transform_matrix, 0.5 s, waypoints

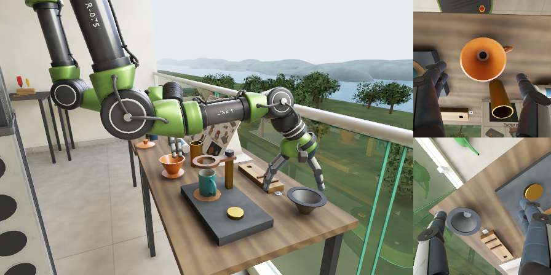R 518 -411 139, 0 1 -100, -74 68 1, 126, tips 0 -75 146, 12 74 146, -12 74 146. L 416 82 124, 1 -1 -100, 31 95 -1, 125, tips 0 72 146, 12 -70 147, -12 -70 147. Base. Camera -18 -744 471, 56 77 -31, 80 -59 -1
right matrix: -0.677 -0.736 -0.001 0.518 -0.736 0.677 0.008 -0.411 -0.005 0.006 -1.000 0.139; gripper: 0.126; thumb: 0.000 -0.075 0.146; index: 0.012 0.074 0.146; middle: -0.012 0.074 0.146
left matrix: -0.952 0.306 0.015 0.416 0.306 0.952 -0.013 0.082 -0.018 -0.008 -1.000 0.124; gripper: 0.125; thumb: 0.000 0.072 0.146; index: 0.012 -0.070 0.147; middle: -0.012 -0.070 0.147
base: 0.000 0.000 0.000

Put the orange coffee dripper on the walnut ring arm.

right matrix: -0.677 -0.736 -0.002 0.518 -0.736 0.677 0.007 -0.411 -0.004 0.006 -1.000 0.139; middle: -0.012 0.073 0.146
left matrix: -0.944 0.331 0.006 0.409 0.331 0.944 -0.005 0.086 -0.007 -0.003 -1.000 0.075
